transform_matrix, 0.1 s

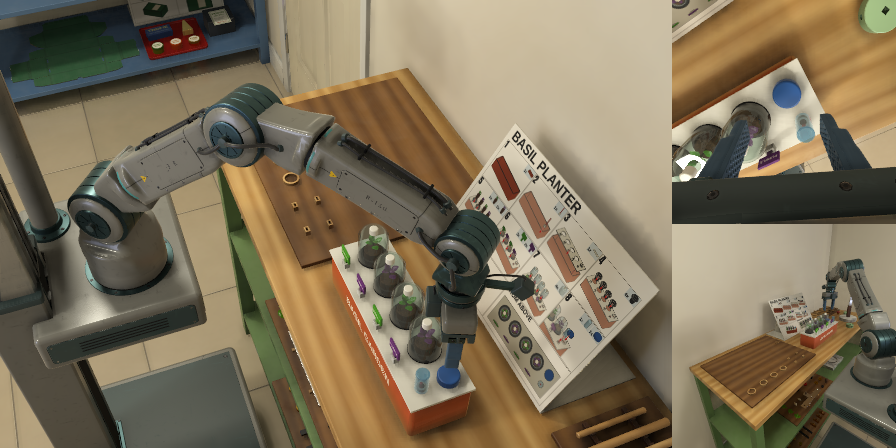R 499 -456 191, 0 0 -100, -40 -92 0, 64. Base. Camera 113 -1039 1174, 23 65 -73, 94 -35 -1
matrix: 0.917 -0.399 -0.001 0.499 -0.399 -0.917 0.002 -0.456 -0.002 -0.002 -1.000 0.191; gripper: 0.064
base: 0.000 0.000 0.000

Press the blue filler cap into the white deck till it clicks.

matrix: 0.959 -0.284 -0.001 0.491 -0.284 -0.959 0.002 -0.439 -0.002 -0.002 -1.000 0.240; gripper: 0.080
